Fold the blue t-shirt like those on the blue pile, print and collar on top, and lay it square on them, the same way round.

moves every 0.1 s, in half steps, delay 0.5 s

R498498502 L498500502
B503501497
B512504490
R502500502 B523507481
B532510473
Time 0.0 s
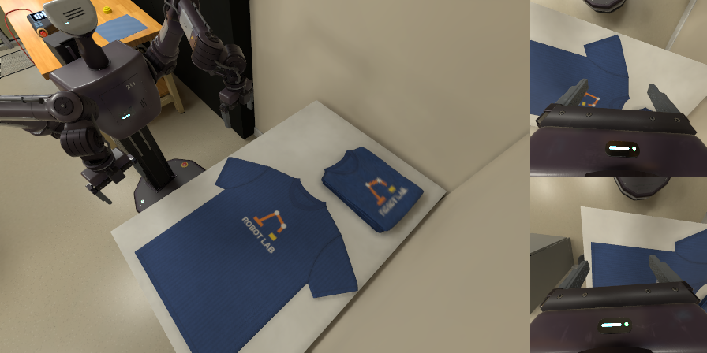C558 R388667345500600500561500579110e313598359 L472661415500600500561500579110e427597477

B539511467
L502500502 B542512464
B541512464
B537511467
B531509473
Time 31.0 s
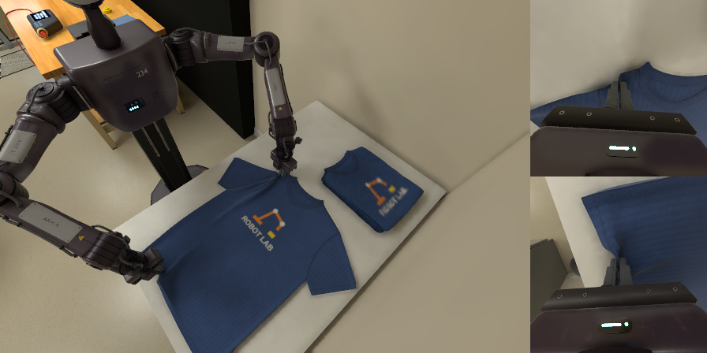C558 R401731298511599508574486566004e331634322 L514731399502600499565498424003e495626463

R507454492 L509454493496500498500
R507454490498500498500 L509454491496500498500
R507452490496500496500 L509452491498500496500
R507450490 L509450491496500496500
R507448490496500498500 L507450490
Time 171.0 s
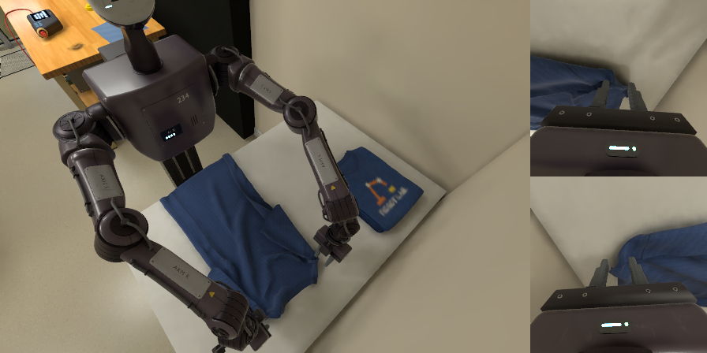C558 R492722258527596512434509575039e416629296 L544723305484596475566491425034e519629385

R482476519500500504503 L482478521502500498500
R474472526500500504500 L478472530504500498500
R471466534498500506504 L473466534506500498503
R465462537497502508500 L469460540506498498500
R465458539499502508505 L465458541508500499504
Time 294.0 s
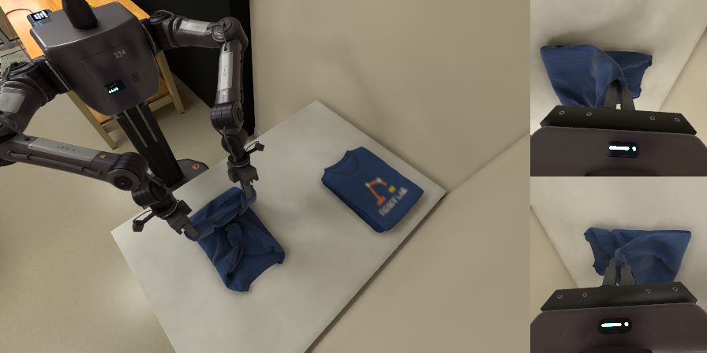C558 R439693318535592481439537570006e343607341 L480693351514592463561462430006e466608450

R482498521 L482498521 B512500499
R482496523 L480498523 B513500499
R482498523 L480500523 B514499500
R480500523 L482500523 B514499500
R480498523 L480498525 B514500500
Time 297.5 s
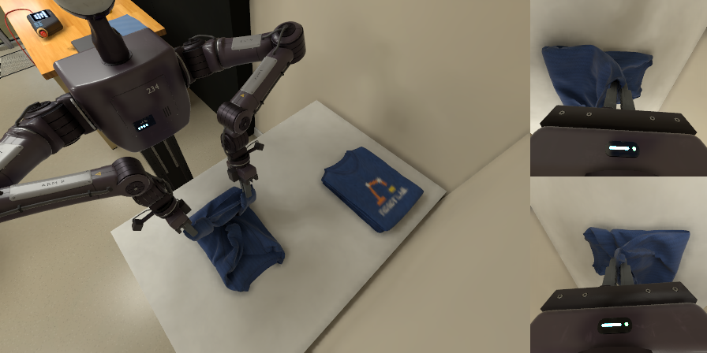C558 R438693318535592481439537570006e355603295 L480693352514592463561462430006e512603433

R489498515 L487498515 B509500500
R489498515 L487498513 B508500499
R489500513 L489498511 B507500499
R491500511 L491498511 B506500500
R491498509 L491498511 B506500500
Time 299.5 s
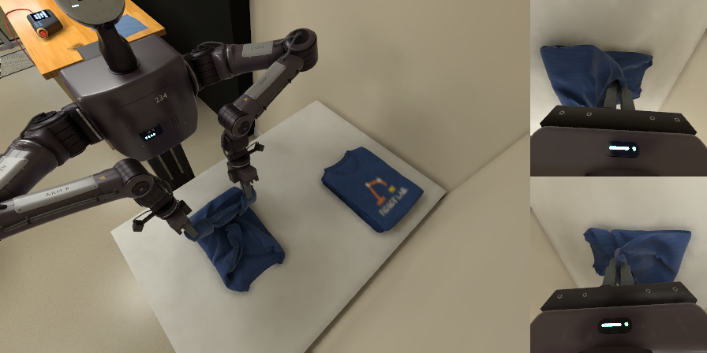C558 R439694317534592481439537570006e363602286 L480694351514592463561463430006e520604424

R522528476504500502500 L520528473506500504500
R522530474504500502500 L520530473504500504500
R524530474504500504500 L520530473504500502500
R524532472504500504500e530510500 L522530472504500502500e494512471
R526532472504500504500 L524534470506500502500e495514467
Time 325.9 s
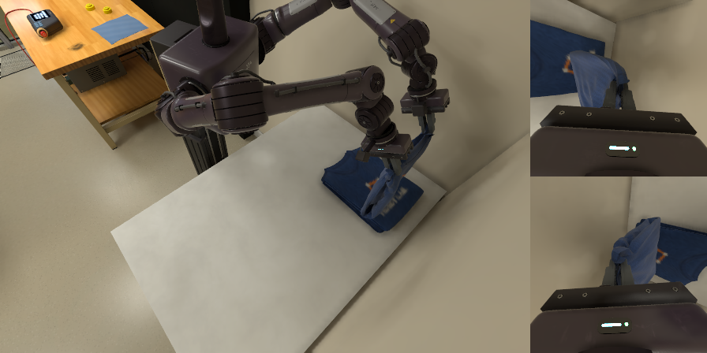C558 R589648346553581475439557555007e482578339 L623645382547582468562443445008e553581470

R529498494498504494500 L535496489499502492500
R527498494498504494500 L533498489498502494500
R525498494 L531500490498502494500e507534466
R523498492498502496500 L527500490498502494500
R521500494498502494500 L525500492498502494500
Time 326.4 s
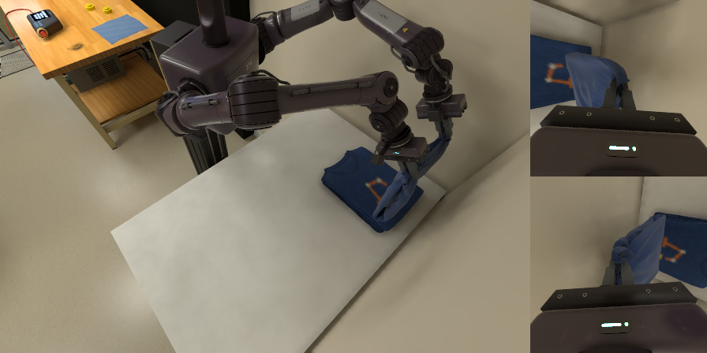C558 R600649344557577472444562555007e489582343 L636646378551578465556439445008e555586464

R516498495498502494500 L523498494498502494500
R514498497498502496500 L517498493
R512498497498502496500 L512498495500502496500
R506498496 L508496497
L502496498
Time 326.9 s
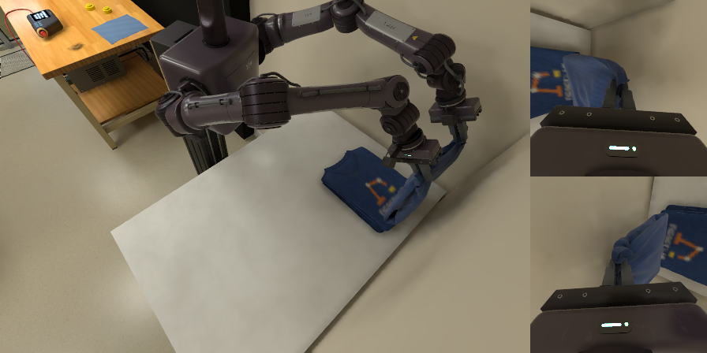C558 R609649342559575469448564556007e494586348 L646646375554576463552435444008e556592457

hold
hold
hold
hold
hold
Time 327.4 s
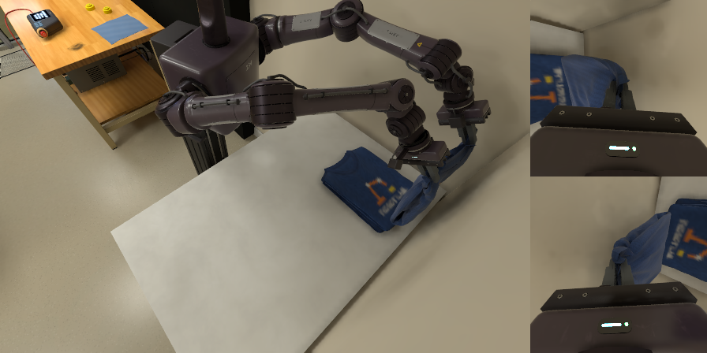C558 R614650341561572468451567556007e497589351 L652646373556574462549434444008e556596451

hold
hold
hold
hold
hold
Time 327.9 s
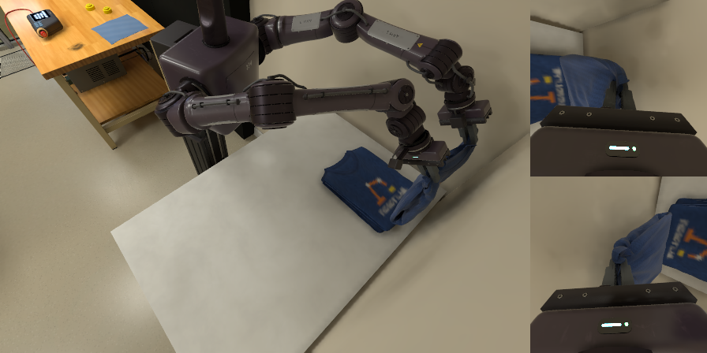C558 R613650341561572468451567556007e497589351 L652646373556574462549434444008e556596451

hold
hold
hold
hold
hold
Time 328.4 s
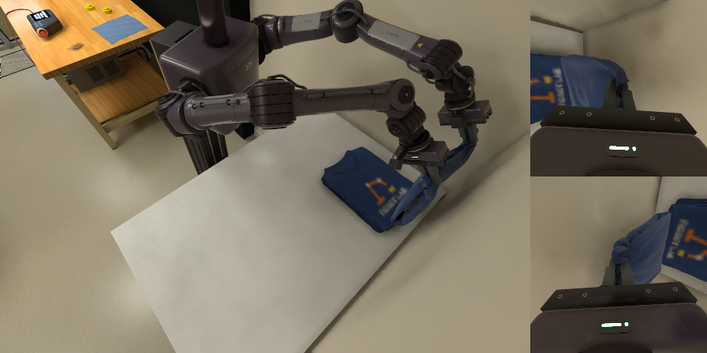C558 R614650341561572468451567556007e497589351 L652646373556574462549434444008e556596451

hold
R496500498 L496502500498500498500
R496504498 L498504498
R494506500 L500506496
R494508500 L500506494
R494510498 L501508492
R492510497 L500510494498500496500
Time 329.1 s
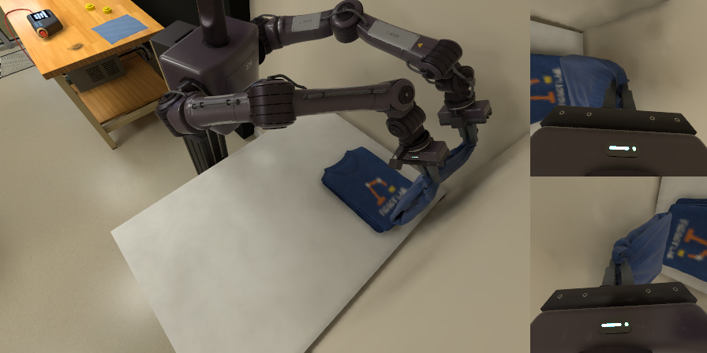C558 R614650341561572468451567556007e497589351 L652646373556574462549434444008e556596451

R492512499 L498512496
R494512502 L498512498
R494514502 L498512498498498498500
R492516499e510510505 L496516498
R492518499e510510507 L496518500498500498500
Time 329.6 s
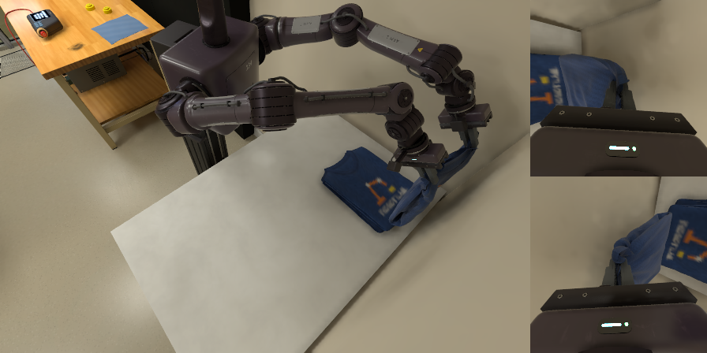C558 R613652341561572468451567556007e497590350 L653649371556573461549433444008e556599448

R494518502 L496518502
R492520505500500500500 L493518508500500500500
R490522505502502502500 L489520509502500500500
R487522507504502502500 L485524513504500500500
R487522511 L483526515504500502500
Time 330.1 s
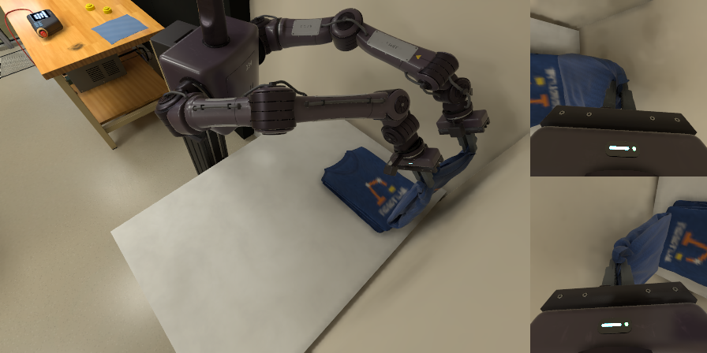C558 R613657341561572468451567556007e497591349 L654653369557572461548432445008e556601447

R485524511502500502500 L482524519504500502500
R485524513502500502500 L480524521504500502500
R485524513504500502500e505524490 L480524521504500502500
R485522513504500502500e505526488 L482524519506500502500
R483522511504500502500e506520494 L481524517506500504500
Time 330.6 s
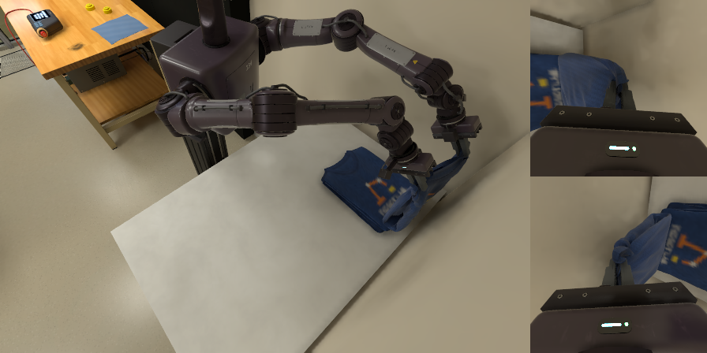C558 R612663342560574468450565557007e498593349 L653659370557573461548432444008e558603450

R483522513504500504500e506514502 L479524516506500504500
R483520513504500504500 L480520519506500504500
R483520515504500504500 L482518521506500504500
R483520515506502504500 L480520521504500504500
R483520515 L480518521504500504500
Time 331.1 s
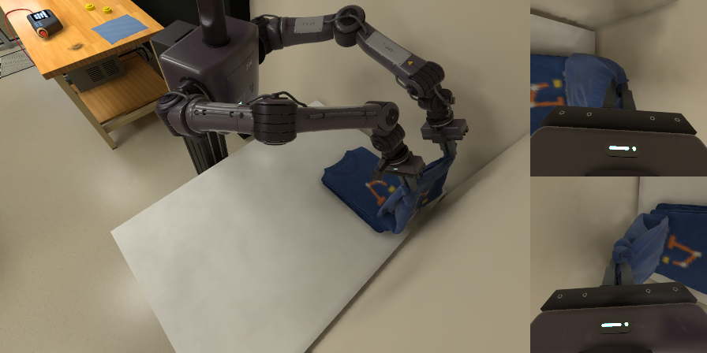C558 R609670346558576470449562559007e498597346 L649666375554576464550436442008e560602456

R483518515504500502500 L480516519506500504500
R483516515504500504500 L479516516506502504500
R483514513504500504500 L480516519506502504500
R483514515504500504500 L482514519
R485514513504502502500 L483512517504500502500
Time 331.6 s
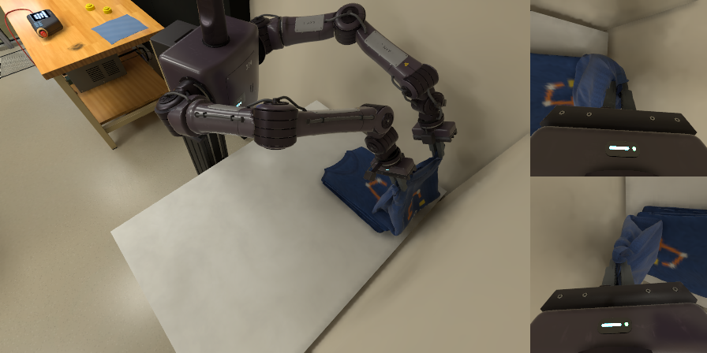C558 R605676350555579473446558561007e498599345 L645673380551580467554441439008e561602460

R485512513504502502500 L483510517504500502500
R485510509504500502500 L485510515504500502500e498498496
R487508509504500502500 L485508513504500502500
R487506507 L485506509504500502500
R489504507502500502500 L489506509502500502500
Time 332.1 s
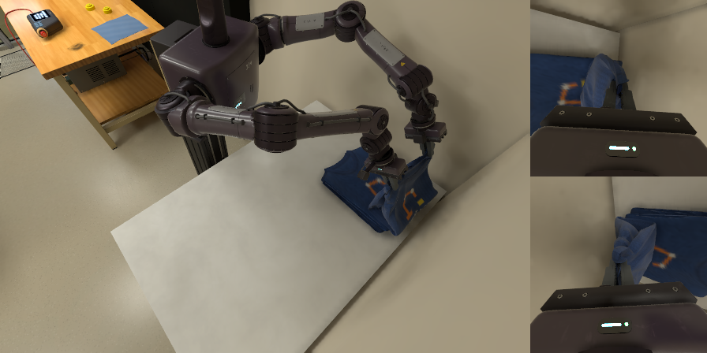C558 R602681354552582476444554563007e499600345 L640678385547583470555446437008e561602464

R494502504 L492502505
R496500502
hold
hold
hold
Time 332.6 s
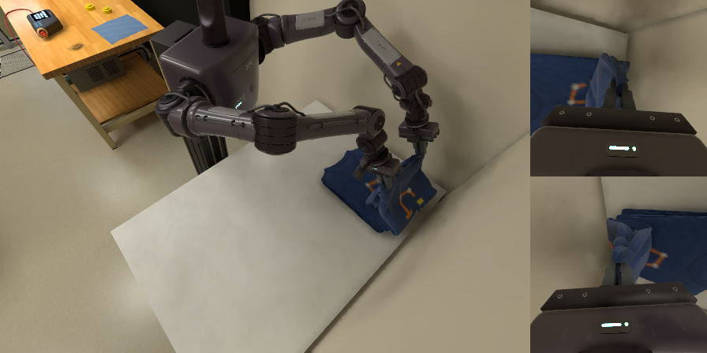C558 R599685357550584478443551565007e499602344 L637681389545585473557449435008e561601466

hold
hold
R494496498 L496496500
hold
R496498498
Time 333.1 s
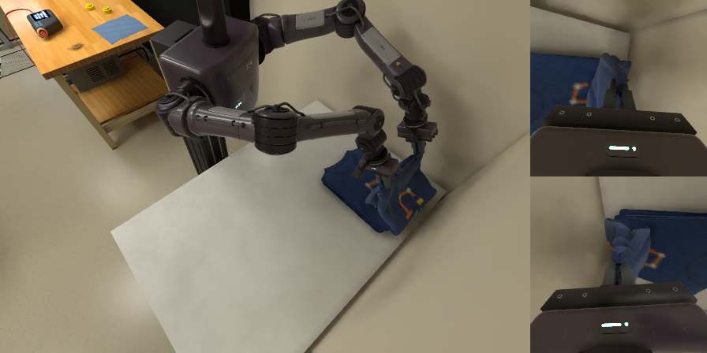C558 R599685357549584478443550565007e499602344 L636681389544585473557450435008e561601467

L496498500
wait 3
R492502503 L494502506502500500500
R489506507502502502500 L489508509504500502500
R487510511504502504500 L485510513
R485512513504500504500 L483514515504500504500
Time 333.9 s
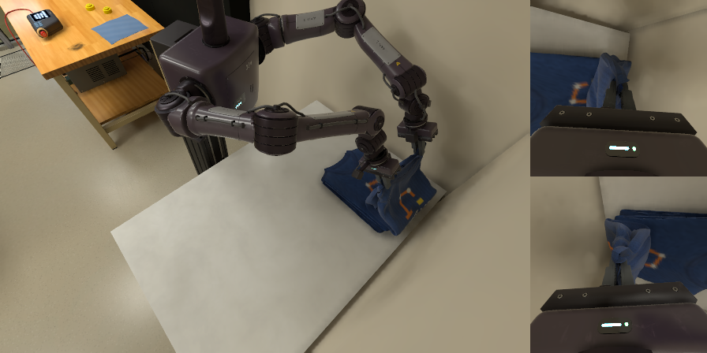C558 R599685357549584478443550565007e499602344 L636681389544585473557450435008e561601467

R483514515504500504500 L483514517504502504500
R481516515504500504500e506506506 L480518519504502504500
R481518517504500504500 L478520520506500504500
R480518519506502504500 L478520522506500506500
R478520520506502506500 L476522522506500506500
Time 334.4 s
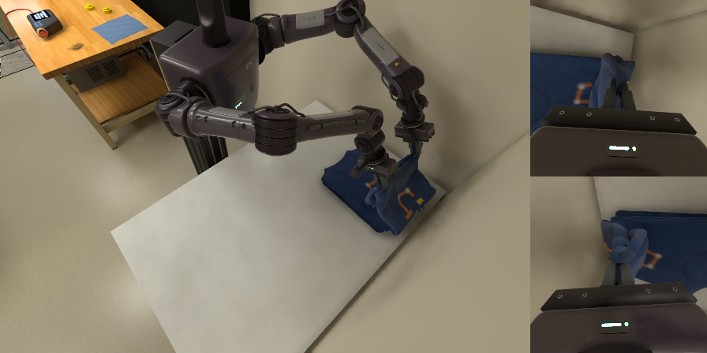C558 R597687359547586479442548566007e499602344 L635684391543586474558451434008e562601468

R478522520506500506500 L476524524506500506500e505522508
R476524520506500506500 L476524526506502506500e505520508
R476522520506502506500 L474526526506502506500e504514504
R476522522506502506500 L474524524508500507500e502512502
R476524522506500506500 L474526526508500507500e502510502
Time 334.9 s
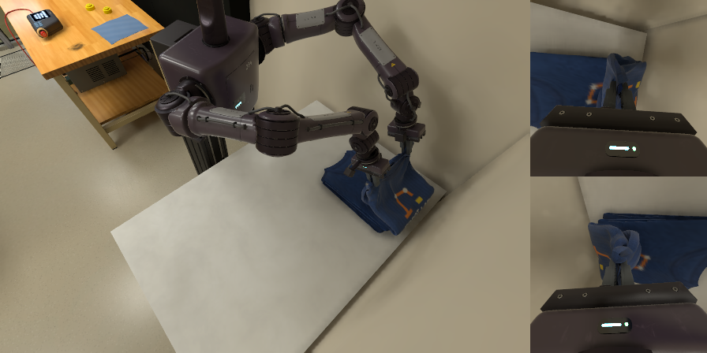C558 R593692364543588482441543568007e499604344 L630689397538589477560457432008e562602471

R476524522508500507500 L474526524508500507500
R476524522508500507500 L476526524506500506500
R476522520505500508500 L476526524506502506500
R478522522505500508500 L476524526508502507500
R478522522506502506500 L476522526508500507500
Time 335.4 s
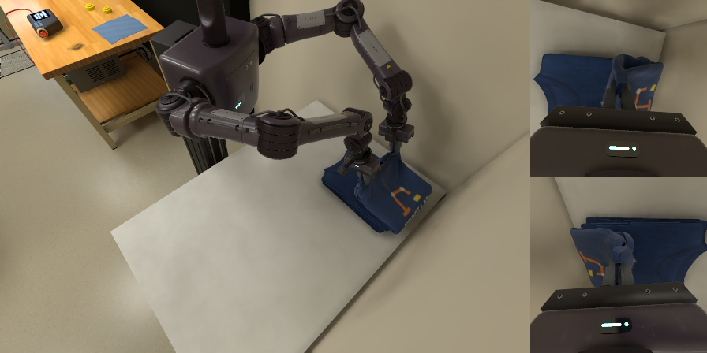C558 R588698369538591486439536570007e500607345 L624696403533592481561464430008e563605475

R478522520506502506500 L476524524506500506500
R479520518505500508500 L476524522506500506500
R479520516505500508500 L478522520506500506500
R481518517504500506500 L480520521506500506500
R483518517504500506500e505512510 L480518519506500506500
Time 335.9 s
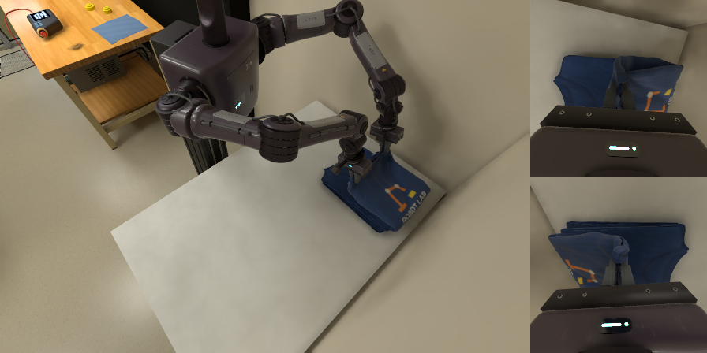C558 R582706376531595491437527572007e501610345 L618704410527595487563472428008e563607478

R483516515506500506500e505508510 L481516517506500506500e502518498
R483514513 L483514517506500504500e504524498
R485510513504502504500 L485514515504500504500e502514498
R487510511504502504500 L487512513504502504500e500506496
R489510509504500504500 L489510511
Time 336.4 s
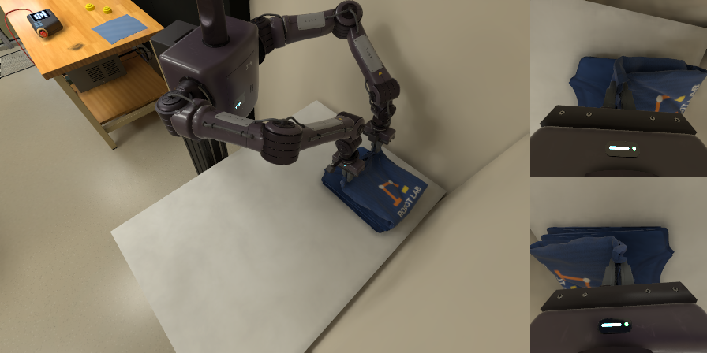C558 R577712381525597495435520574007e502614347 L613711416521597491565479427008e564609480

R489506507 L491506507504500502500
R492504503502500502500 L492504505
hold
hold
hold
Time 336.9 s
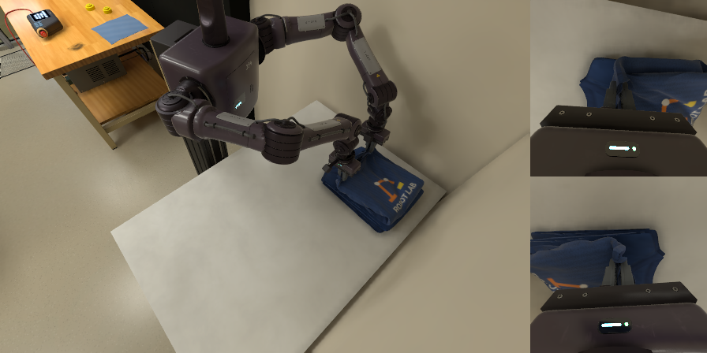C558 R574716385521598498435515575007e503616348 L609715420517598494565484425008e564612482

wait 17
R496500500
R496502502 L496502502
R494504504 L496506504
R494506504 L494508504500500502500
R494508504498500502500 L494508504
R494508504 L494508504
R494508504 L494510506
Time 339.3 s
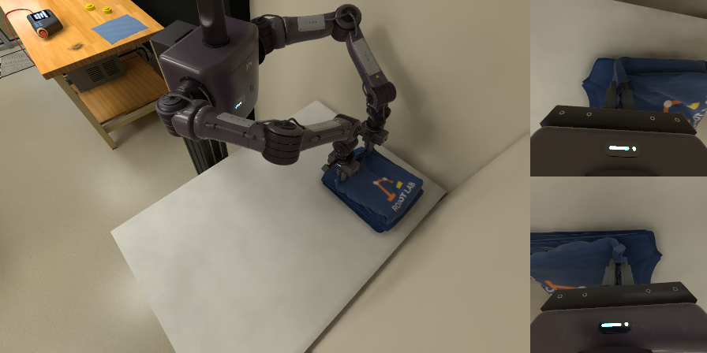C558 R574717386519598499435514575007e503617348 L609716421516599495565486425008e564613482

R494506502 L494510506500500502500
R494506502 L494508504
R494506502 L494506502
hold
hold
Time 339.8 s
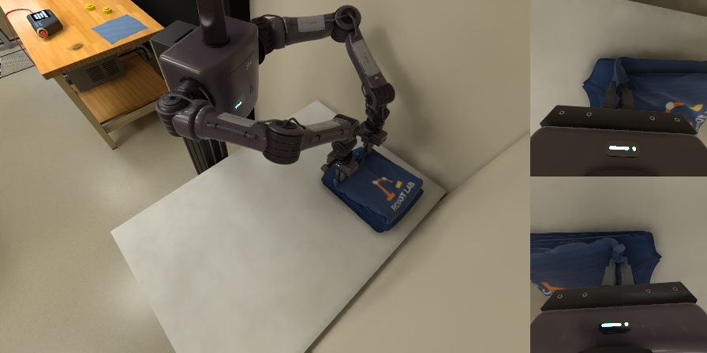C558 R573719387519598498435514574007e504618350 L608719422515599494565486425008e564614483

hold
R494500504500500502511 L494502506502500500510
R491498507500500502521 L491502509502500500520
R489498509 L489502511
R487500511500500500531 L487502511502500500530
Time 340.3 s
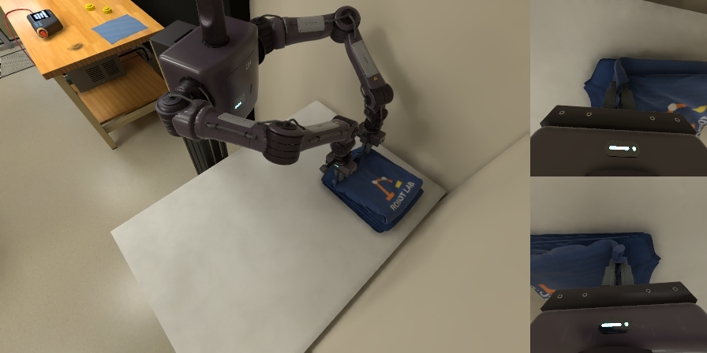C558 R572721387519598498435514574007e504619350 L607720422515599493565485426008e564615483

R489498509 L487502511
R491496507502500500512 L489498507500500500528
R491498507 L489496507
R489498507500500500507 L489498507500500500507
R489498507 L490498505
R492498505 L492498505
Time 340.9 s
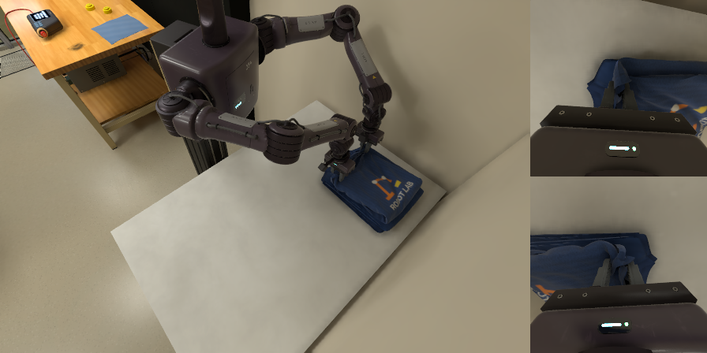C558 R571721389518598497435514574036e504619350 L606721424515599494565486426020e564615486

hold
L496498502
R496498502 L494498502
R492498505 L492498505
R487498509 L489498509
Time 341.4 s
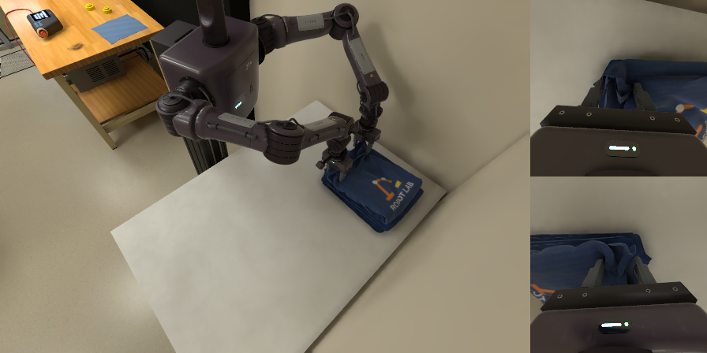C558 R569721391518598498435514574055e504619350 L604721426515599494565486426055e563615488

R487498511 L487498511
R487498511 L487498513
R485500513 L487498513
R485500513 L487498511e499512510
R487498511 L487498511e499516510
